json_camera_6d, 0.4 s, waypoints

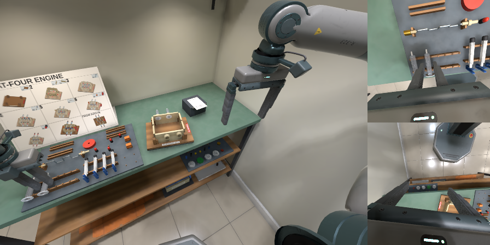R 201 -18 465, 0 73 68, -97 15 -17, 128. L -536 234 528, 0 73 68, 90 -30 32, 29. Base. Head -13 43. Camera 578, 0 -73 -68
{"right": {"position": [0.201, -0.018, 0.465], "rotation": [0.228, 0.665, -0.711, -0.974, 0.155, -0.167], "gripper": 0.128}, "left": {"position": [-0.536, 0.234, 0.528], "rotation": [-0.433, -0.612, 0.662, 0.902, -0.295, 0.316], "gripper": 0.029}, "base": [0.000, 0.000, 0.000], "head": [-0.230, 0.751]}

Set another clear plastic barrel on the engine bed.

{"right": {"position": [0.201, -0.018, 0.464], "rotation": [0.228, 0.666, -0.710, -0.974, 0.155, -0.168], "gripper": 0.128}, "left": {"position": [-0.536, 0.238, 0.532], "rotation": [-0.432, -0.614, 0.661, 0.902, -0.295, 0.316], "gripper": 0.029}, "base": [0.000, 0.000, 0.000], "head": [-0.230, 0.751]}
